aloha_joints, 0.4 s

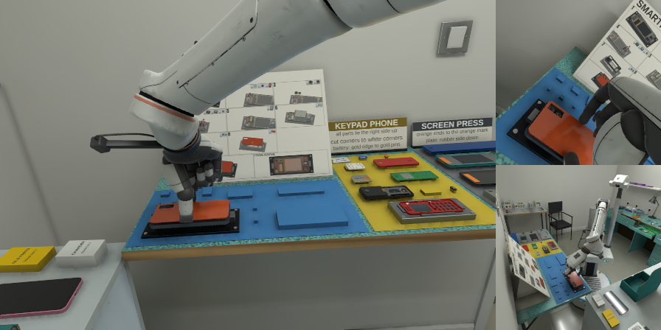R joints 14 7 109 -55 49 56, 606 -225 39, 1 -5 -100, 54 -84 4, 35, tips 23 29 162, 21 107 166, 9 64 89, -14 61 79, -31 59 73. Torso joints 421. Camera 199 216 378, 47 -79 -39, -87 -48 -6
[0.244, 0.116, 1.902, -0.954, 0.857, 0.984, 0.26, 0.023, 0.029, 0.162, 0.021, 0.107, 0.166, 0.009, 0.064, 0.089, -0.014, 0.061, 0.079, -0.031, 0.059, 0.073, 0.421]

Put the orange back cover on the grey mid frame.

[0.243, 0.122, 1.907, -0.960, 0.849, 0.998, 0.14, 0.022, 0.036, 0.159, 0.022, 0.098, 0.163, 0.009, 0.064, 0.089, -0.014, 0.061, 0.079, -0.030, 0.059, 0.073, 0.421]
